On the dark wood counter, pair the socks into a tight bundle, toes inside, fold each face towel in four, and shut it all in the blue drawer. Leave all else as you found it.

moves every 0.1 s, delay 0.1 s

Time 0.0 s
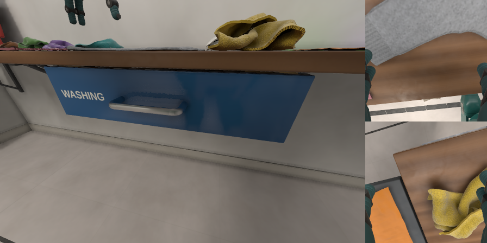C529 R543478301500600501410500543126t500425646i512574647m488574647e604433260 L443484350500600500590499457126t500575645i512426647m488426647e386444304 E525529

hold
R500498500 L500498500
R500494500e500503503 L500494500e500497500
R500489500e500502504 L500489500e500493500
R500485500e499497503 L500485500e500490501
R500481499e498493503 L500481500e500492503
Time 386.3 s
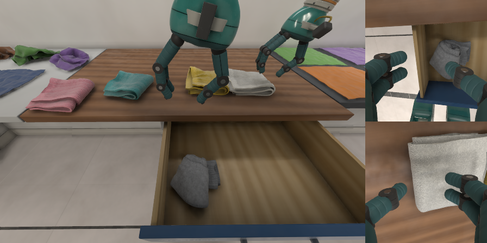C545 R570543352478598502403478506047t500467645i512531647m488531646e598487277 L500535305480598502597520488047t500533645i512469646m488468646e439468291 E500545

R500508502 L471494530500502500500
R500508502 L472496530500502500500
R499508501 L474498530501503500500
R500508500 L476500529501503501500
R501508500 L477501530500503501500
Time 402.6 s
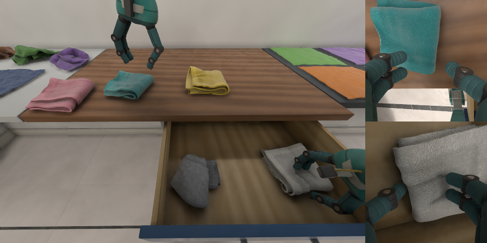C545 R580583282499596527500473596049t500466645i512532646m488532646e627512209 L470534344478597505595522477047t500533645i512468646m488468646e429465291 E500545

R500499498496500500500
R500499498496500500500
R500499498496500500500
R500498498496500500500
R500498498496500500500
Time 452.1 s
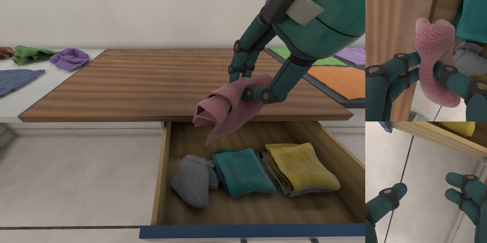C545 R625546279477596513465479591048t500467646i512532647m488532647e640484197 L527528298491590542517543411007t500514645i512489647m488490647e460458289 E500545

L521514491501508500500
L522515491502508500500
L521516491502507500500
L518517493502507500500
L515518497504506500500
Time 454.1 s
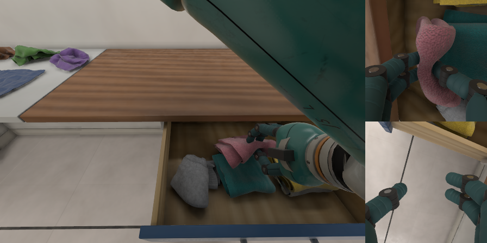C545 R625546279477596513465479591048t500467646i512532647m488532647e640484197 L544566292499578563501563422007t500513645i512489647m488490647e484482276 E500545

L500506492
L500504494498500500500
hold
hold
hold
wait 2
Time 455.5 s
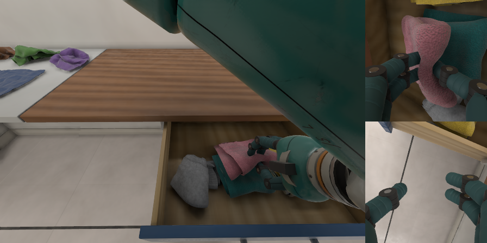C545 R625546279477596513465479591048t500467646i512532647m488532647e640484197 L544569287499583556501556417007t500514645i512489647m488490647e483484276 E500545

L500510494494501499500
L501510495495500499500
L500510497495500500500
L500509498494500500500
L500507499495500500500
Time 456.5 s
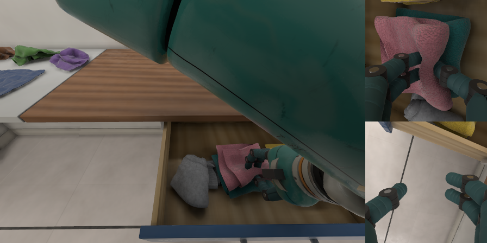C545 R625546279477596513465479591048t500467646i512532647m488532647e640484197 L544578284500590543501543410007t500514645i512490647m488491647e481489276 E500545

hold
hold
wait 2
L500500498497499500500t500490496i500507497m500507497
L500500496494499501500t500502499i500496499m500495499
L500500496494500501500t500514500i500483500m500482500
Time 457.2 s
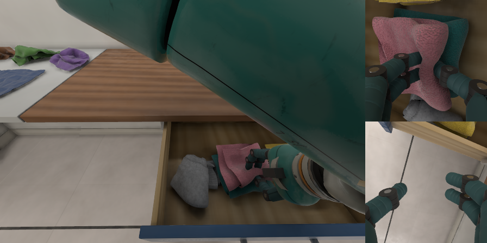C545 R625546279477596513465479591048t500467646i512532647m488532647e640484197 L544578283499592539501539408009t500515645i512489646m488490646e481489276 E500545

L500500498495500500500t500518500i500479500m500479500
L500500498495500500500t500518500i500480500m500480500
L500499498495500500500t500509500i500490500m500490500
L500499497496500500500t500503500
L500499497496500500500t500499500
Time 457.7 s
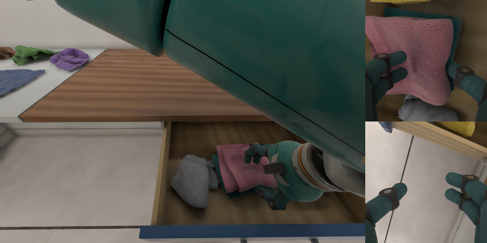C545 R625546279477596513465479591048t500467646i512532647m488532647e640484197 L544577282499595531501531405049t500534645i512468646m488468646e479489277 E500545

L500499498496500500500
L500499499496500500500
L500499498496500500500
L499499497496500500500
L499499497496500500500
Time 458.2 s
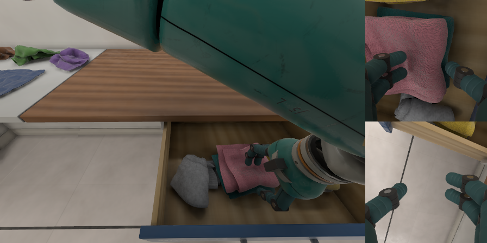C545 R625546279477596513465479591048t500467646i512532647m488532647e640484197 L544577280499597524501524403048t500533645i512468646m488468646e478489277 E500545

L500499498496500500500
L500499499497500500500
L500498500497500500500
hold
hold
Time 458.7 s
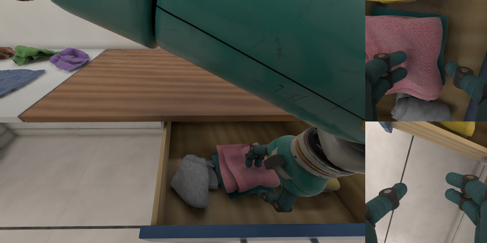C545 R625546279477596513465479591048t500467646i512532647m488532647e640484197 L544576279500598518501518402048t500533645i512468646m488468646e477489278 E500545

hold
L500496501
L500491501499500500500
L500486501
L500481500499500500500
L498476501499499499500
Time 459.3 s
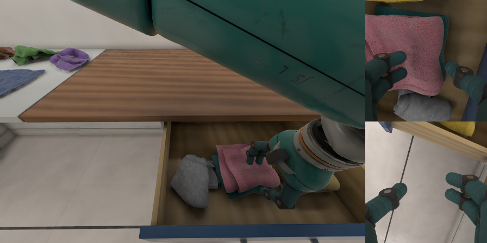C545 R625546279477596513465479591048t500467646i512532647m488532647e640484197 L544573280500599517501517401048t500533645i512468646m488468646e476487279 E500545

L494474503499497499500
L488473506499495500500
L484474507500495501500
L480477507500495500500
L479480506500495500500
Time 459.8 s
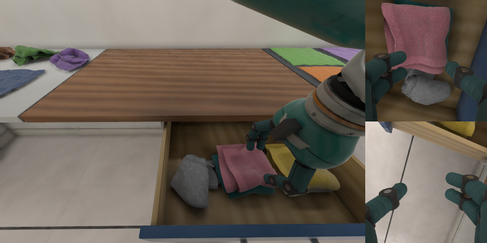C545 R625546279477596513465479591048t500467646i512532647m488532647e640484197 L540559282499599516507516401048t500533645i512468646m488468646e470478284 E500545

L478483506500494500500e479492508
L478485505500493501500e479494507
L477487505500493501500
L475487505501493500500
L473488504501493500500
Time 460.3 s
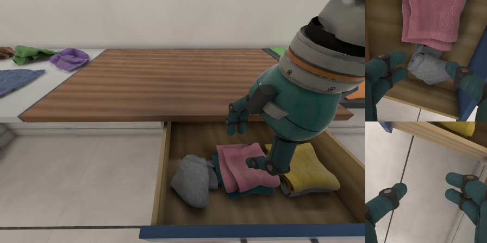C545 R625546279477596513465479591048t500467646i512532647m488532647e640484197 L528550285497599515518516403048t500533645i512468646m488468646e458473289 E500545

L472490504500493500500
L474492503500493501500
L476494502500494501500
L479497502500496500500
L483498502500496500500
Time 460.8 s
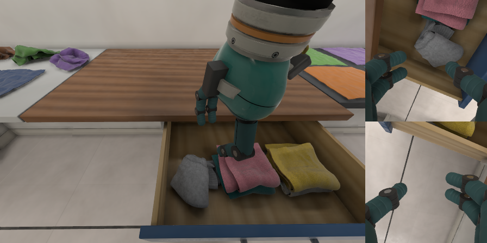C545 R625546279477596513465479591048t500467646i512532647m488532647e640484197 L513544286495599516530517406048t500533645i512468646m488468646e445469291 E500545

L487499501
L492500500500498501500
L496500500
L499500500500500500500
hold
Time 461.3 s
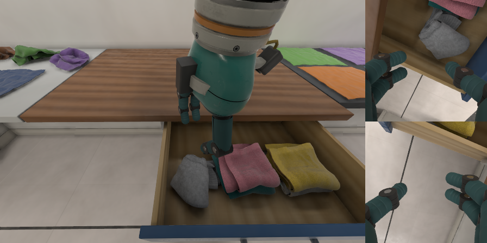C545 R625546279477596513465479591048t500467646i512532647m488532647e640484197 L507544287494599516535517408048t500533645i512468646m488468646e439469291 E500545

hold
R500501496501501500500t500504500i500496500m500495500 L497499500
R500502490t500505500i500495500 L494497500500499500500
R499504483502503501500t500505500i500495500m500494500 L490495500500498500500
R498505478503504501500t500505500i500495500m500494500 L487494499500497500500
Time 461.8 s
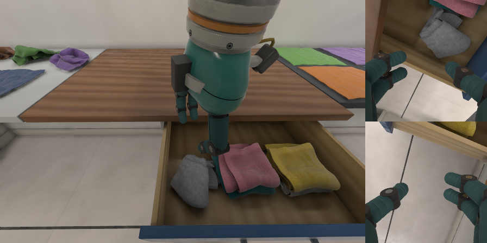C545 R625546277477596514465478591043t500470646i512530647m488529647e639484194 L506543287494599516535517408048t500533645i512468646m488468646e438468291 E500545

R497508473504505501500t500505500i500495500m500494500 L483493499501497500500
R495509470505506501500t500505500i500495500m500494500 L480492499501497500500
R494511469506506501500t500505500i500495500m500494500 L478492498500497501500
R493512471506506500500t500505500i500495500m500494500 L478492498500496501500
R490515472506506500500t500505500i500495500m500494500 L478492498500496500500
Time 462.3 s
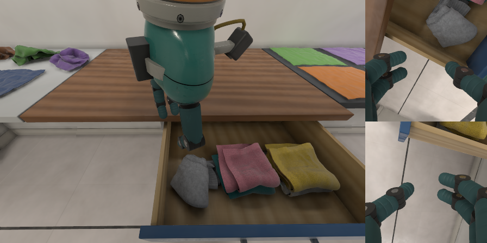C545 R623551262477594526476468592026t500478646i512522647m488520647e631489170 L495539286493598516540518410048t500533645i512468646m488468646e427464290 E500545

R487517471507506500500t500505500i500495500m500494500 L478493498500496500500
R485518472507505500500t500505500i500495500m500494500 L478494497500496500500
R483519474507505500500t500505500i500495500m500494500 L477494496500496500500
R481519479508506500500t500505500i500495500 L477494496499496500500
R480519484508506500500t500505500i500495500 L477495496499496500500
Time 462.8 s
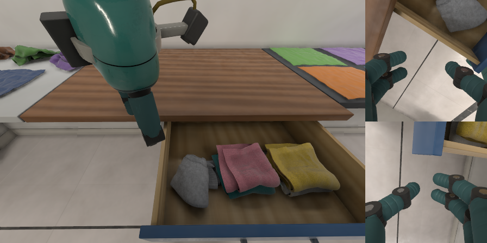C545 R616560248480590539484458589013t500484646i512516647m488513647e618493153 L484535285492598516547518413048t500533645i512468646m488468646e417462288 E500545

R478518490507506499500t500502499i500498499m500497499 L478495497500496501500
R476518494506506498500t500506498i500495498m500495498 L479495497500496501500
R474518496505505498500t500501500i500498500m500500499 L480495497500496500500
R471517497505505498500 L480496497500496500500
R469516498506506497500m500502501 L479497497500496500500
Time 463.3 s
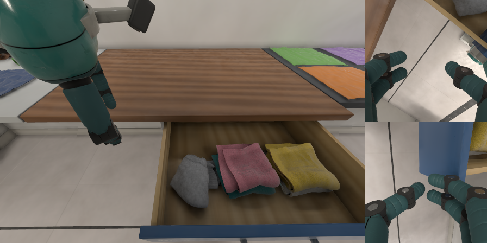C545 R604570243487584552493447584001t500490644i512510646m488508646e599502141 L472532283491598515553517417048t500533645i512468646m488468646e405459283 E500545

R470515498506506497500 L478497496500495500500
R473512500504505497500 L479498496500496500500
R477510502503504498500 L481500497500497500500
R481507504502503499500 L483500498500497501500e485494489
R484506505501502499500 L485500497e487494490
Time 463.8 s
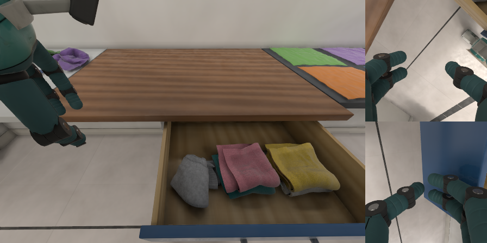C545 R589577243497580561498439580004t500489645i512510647m488510647e576510137 L461531281490598514559517421048t500533645i512468646m488468646e394457276 E500545

R488504506 L488500498500499500500e489496491
R492503504500501499500 L491501499
L496500499500499500500
hold
hold
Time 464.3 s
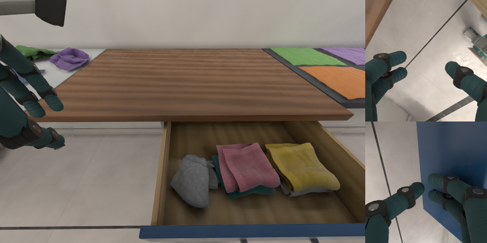C545 R583579246500579562499438579004t500489645i512510647m488510647e567514139 L455531280489598514561517423048t500533645i512468646m488468646e389455272 E500545

hold
R500500501
R500500503
R500500506
R500500508
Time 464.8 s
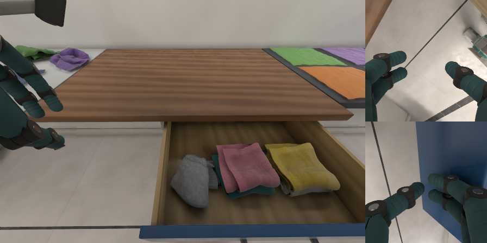C545 R583579246500579561499439579004t500489645i512510647m488510647e567515139 L455531280489598514561518423048t500533645i512468646m488468646e389455272 E500545

R500500510501500500500e496509507
R500500511e496510508
R500500513m500501500e499511509
R500500513e503510509
R500500513501501501500e501510511
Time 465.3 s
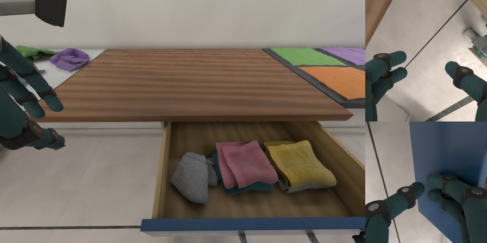C545 R583579251500578562499438578002t500489645i512509646m488509646e567519143 L455531280489598514561518423048t500533645i512468646m488468646e389455272 E500545

R500500513
R500500513501500500500i500502501m500502501
R500500513i500503501m500502501
R500500512m500503501
R500500512
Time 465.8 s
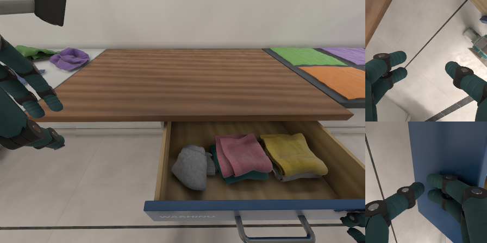C545 R583579259499577563500437577003t500489645i512509646m488509647e568525149 L455531280489598514561518423048t500533645i512468646m488468646e389455272 E500545

R500500513501500500500
R500500513
R500500511
R500500509i500503500
R500500508
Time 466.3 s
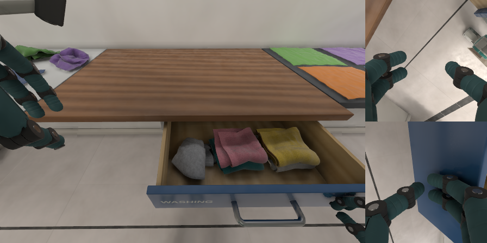C545 R583579264499577564500436577003t500489645i512510647m488510647e568528153 L455531280489598514561518423048t500533645i512468646m488468646e389455272 E500545

R500500507
R500500505i500503501m500503500
R500500503
R500500502
Ri500502501m500502501
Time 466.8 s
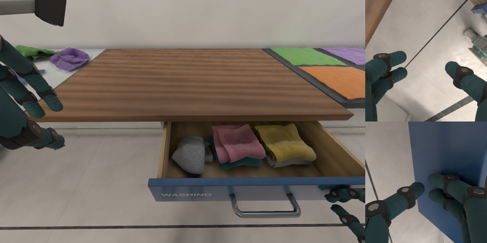C545 R583579267499577564500436577004t500489645i512510646m488511646e569530156 L455531280489598514561518423048t500533645i512468646m488468646e389455272 E500545

hold
Rm500501501
Ri500501501
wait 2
R500501502501500500500
R500501505m500500501
R500501509i500501500m500500501
R500501512m500499500
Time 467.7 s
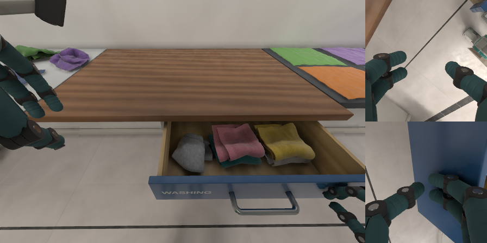C545 R583579269499576565500435576004t500489645i512511647m488511647e569531157 L455531280489598514561518423048t500533645i512468646m488468646e389455272 E500545

R500501514500500500500i500501500m500500499
R500501517i500501500
R500501518501500500500
R500501518
R500501518
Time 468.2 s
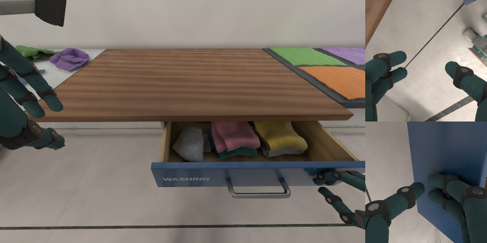C545 R583579277499575566500434575003t500489645i512510647m488510646e570535164 L455531280489598514561518423048t500533645i512468646m488468646e389455272 E500545

R500501518501500500500
R500501517
R500500517m500501501
R500500518501500500500
R501501518e497507517
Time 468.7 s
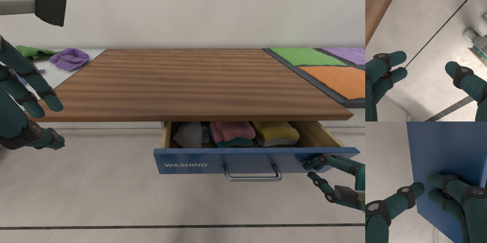C545 R583579286499574567500433574003t500489645i512510646m488510646e571539172 L455531280489598514561518423048t500533645i512468646m488468646e389455272 E500545

R501501518e497507517
R500501517501501500500e501505516
R500501517e501505515
R500500517
R500501518501500500500i500502501
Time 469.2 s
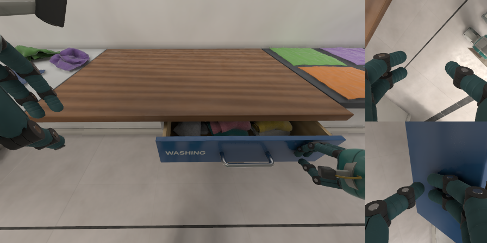C545 R583580297500573568500432573003t500489645i512510646m488510647e571543183 L455531280489598514561517423048t500533645i512468646m488468646e389456272 E500545

R500501518m500501500
R500501516
R500500513
R500501511500500500500
R500501510
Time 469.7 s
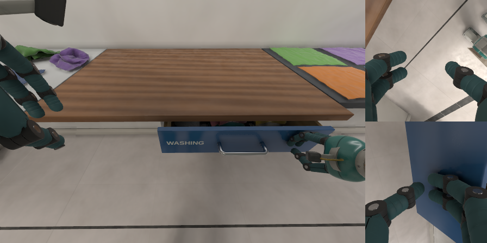C545 R583580304499572569500431572004t500489645i512510647m488510647e572544189 L455531280489598514561518423048t500533645i512468646m488468646e389455272 E500545

R500501507501500500500
R500500505
Ri500501500
hold
hold
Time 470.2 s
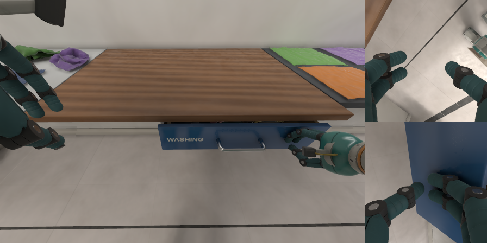C545 R583580306499571570500430571003t500489645i512510647m488510647e572544191 L455531280489598514561518423048t500533645i512468646m488468646e389455272 E500545

R500500501
R500501503499500499500
R499501505
R499501505
R500501505
R500500505
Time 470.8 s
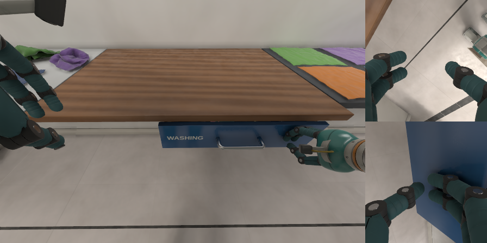C545 R582580308500572570499430572004t500489645i512510647m488510647e572545193 L455531280489598514561518423048t500533645i512468646m488468646e389455272 E500545

R500500505m500499500
R500500504i500499500
R501500504
R501500505
R500500505
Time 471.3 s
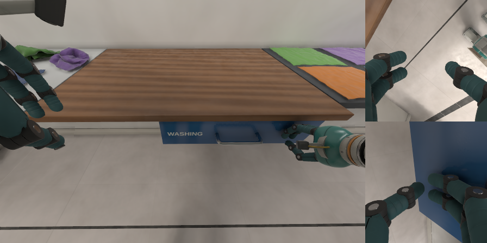C545 R583580311500572569499431572003t500489645i512510647m488510647e573545196 L455531280489598514561518423048t500533645i512468646m488468646e389455272 E500545

R500500504
R500500504
R500500505
Rm500501500
R500501504
